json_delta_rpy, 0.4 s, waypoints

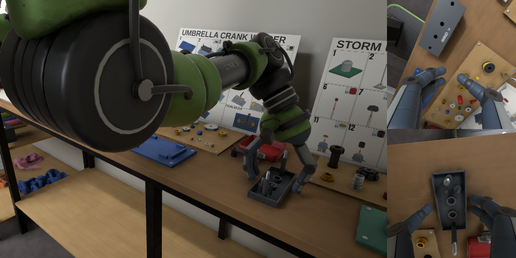R 425 -295 23, 0 0 -100, 1 100 0, 70, tips 0 -45 145, 12 43 147, -12 43 147. L 446 163 105, 0 0 -100, 90 44 0, 20, tips 0 19 145, 12 -18 147, -12 -18 147. Base. Camera -50 -405 302, 78 51 -37, 56 -83 5

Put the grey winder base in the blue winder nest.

{"right": {"position": {"x": -0.1, "y": 0.5, "z": -5.6}, "grip": 0.55, "thumb": {"thumb_x": 0.0, "thumb_y": 2.5, "thumb_z": 0.0}, "index": {"index_x": 0.0, "index_y": -1.9, "index_z": 0.0}, "middle": {"middle_x": 0.0, "middle_y": -1.9, "middle_z": 0.0}}, "left": {"position": {"x": 0.1, "y": 0.0, "z": -0.3}, "thumb": {"thumb_x": 0.0, "thumb_y": 0.3, "thumb_z": 0.1}, "index": {"index_x": 0.0, "index_y": -0.3, "index_z": 0.3}, "middle": {"middle_x": 0.0, "middle_y": -0.3, "middle_z": 0.3}}, "base": {"forward": -0.1, "left": 0.0, "turn_left": 0.0}}
